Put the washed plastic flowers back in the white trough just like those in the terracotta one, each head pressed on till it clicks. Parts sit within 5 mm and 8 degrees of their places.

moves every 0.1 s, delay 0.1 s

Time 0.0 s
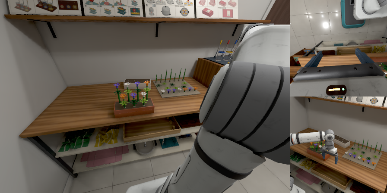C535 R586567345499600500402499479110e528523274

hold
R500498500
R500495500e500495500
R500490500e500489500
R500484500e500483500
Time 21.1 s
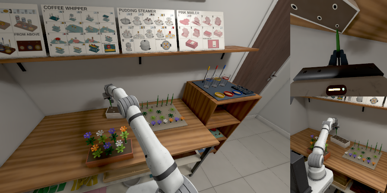C535 R403648453467579551416500445011e473584346

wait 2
R500500499
R501502499
R501503498
R501504498
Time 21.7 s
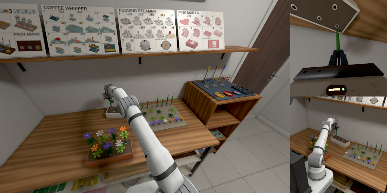C535 R404649452467579551416500445011e473584346

R501503497
R501503497
R501504498
R501505499
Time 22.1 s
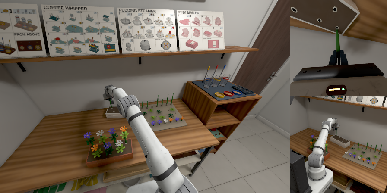C535 R404651451467579551416500445011e473583346

R500505499
R500504499
R500504499
R500505500
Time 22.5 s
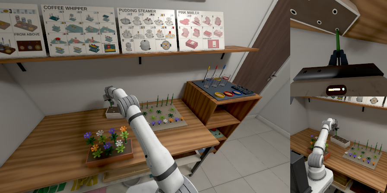C535 R404653451467579551416500445011e473583346

hold
hold
hold
hold
hold
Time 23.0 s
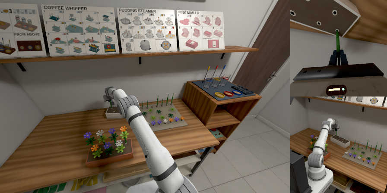C535 R404654451467579551416500445011e473584346

R500503500
R500507500
R500511500
R501512500
R501510500
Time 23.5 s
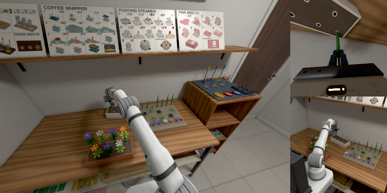C535 R404657451467579551416500445011e473585346

R500506500500500500516
R500503500
hold
hold
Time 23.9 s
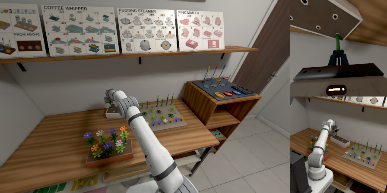C535 R404660451467579551416500446017e473586347

hold
hold
hold
hold
R502494496
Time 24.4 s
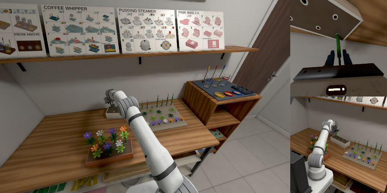C535 R404660451467579551416500446027e473586347

R506487491
R512475483
R520468476
R530468474499501500500
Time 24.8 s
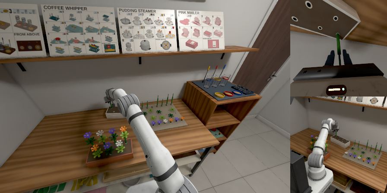C535 R407655448467579551416500446027e475578344

R540475475499501499500
R548487481498501499500
R553497486498501499500
R556505492498501499500
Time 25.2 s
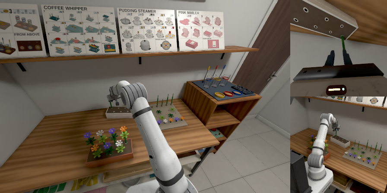C535 R422644438467580551416500446027e485559335

R556507497498501498500
R556507501
R556507503498501499500
R557507505498501499500
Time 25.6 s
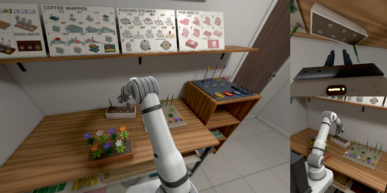C535 R445647436469581549415500447027e496552333

R556508506498501498500
R556507508498502498500
R556507509
R556507510499501499500
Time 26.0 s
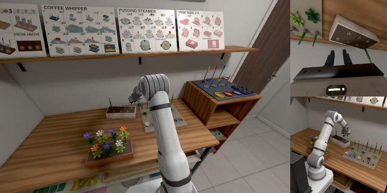C535 R469650438472583548414500449027e506550335

R555508511498501498500
R554508511498501498500
R555507512498502499500
R555508512
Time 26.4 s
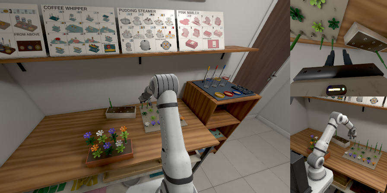C535 R492653443474585546413500450027e516551338

R555508513499501499500
R554508515499501498500
R553508517
R551510520499501499500
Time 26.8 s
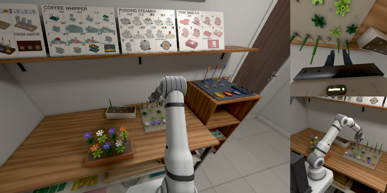C535 R514656448475586545412500452027e526555343

R547511523499501499500
R535513526499501499500
R521512527
R508510521
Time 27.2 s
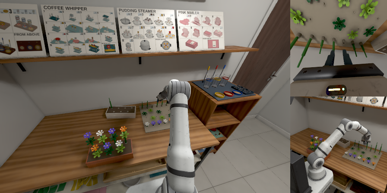C535 R533661458477587544412500452027e535566351

R500506513
R497502507
R498500504
hold
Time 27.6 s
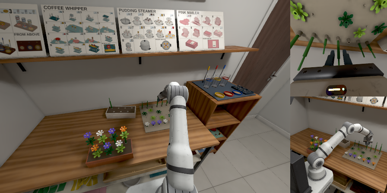C535 R535664464477587544412500453027e536573355

hold
hold
R499502503
R498505507
R495507512
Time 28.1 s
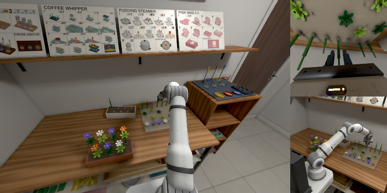C535 R535664465477587544412501453027e536574356

R493507515
R492505516
R492504515
R494503511
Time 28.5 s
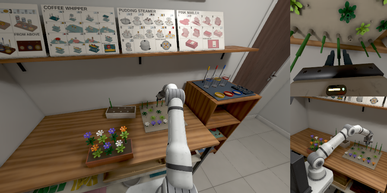C535 R533667470477587544412500453027e535580360

R496502507
hold
hold
hold
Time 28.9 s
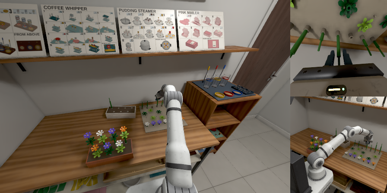C535 R530668474477587544412500453027e534585361

R500500500500500501474
hold
hold
hold
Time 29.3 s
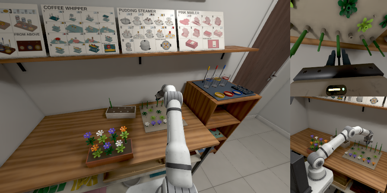C535 R530668474476587544412500453016e534585362

hold
hold
hold
hold
R500491500
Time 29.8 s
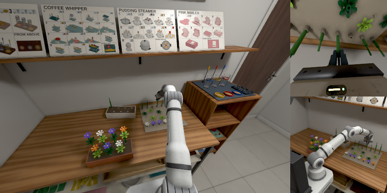C535 R530668474476587544412500453011e534585362

R500482499
R499466498
R496456496
R485457490
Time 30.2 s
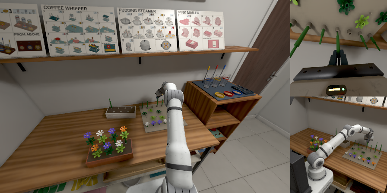C535 R530661474476587544412500453011e534581360

R474468482
R462480476
R454489473
R447494476
